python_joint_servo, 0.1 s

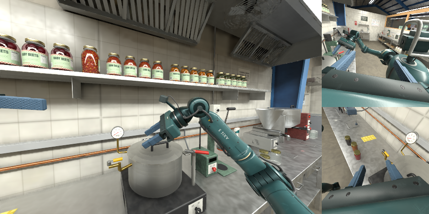R joints 80 50 -35 109 -86 82 -17, 481 -161 1348, 51 65 -56, 86 -40 32, 59. L joints 75 32 -17 101 -41 80 -26, 329 101 1471, -34 -94 -7, -93 34 -11, 110. Torso joints 486. Camera 112 -39 1483, 90 -43 -5, -43 -90 0
right.servo_j([1.401, 0.879, -0.605, 1.894, -1.495, 1.425, -0.300])
right.gripper.move(0.059)
left.servo_j([1.316, 0.560, -0.295, 1.757, -0.720, 1.391, -0.453])
left.gripper.move(0.110)
torso.move(0.486)

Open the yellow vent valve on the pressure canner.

right.servo_j([1.490, 0.731, -0.735, 1.695, -1.571, 1.518, -0.447])
right.gripper.move(0.053)
left.servo_j([1.315, 0.560, -0.294, 1.756, -0.719, 1.392, -0.453])
